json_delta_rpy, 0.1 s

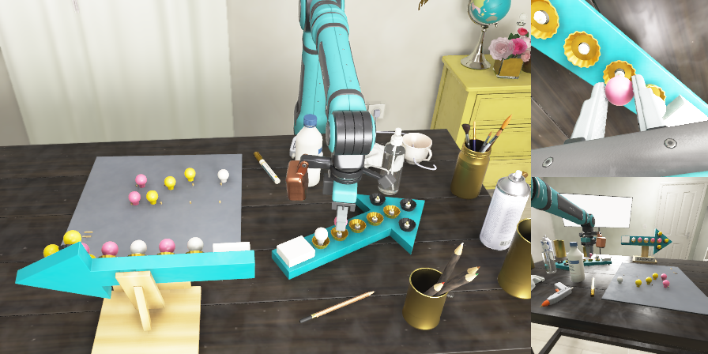R 690 238 73, 0 0 -100, 98 18 0, 27. Camera 1551 369 834, -75 -27 -60, -33 94 0

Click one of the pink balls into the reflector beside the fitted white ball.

{"arm": {"position": {"x": -0.1, "y": 0.2, "z": -1.6}, "grip": 0.19}}
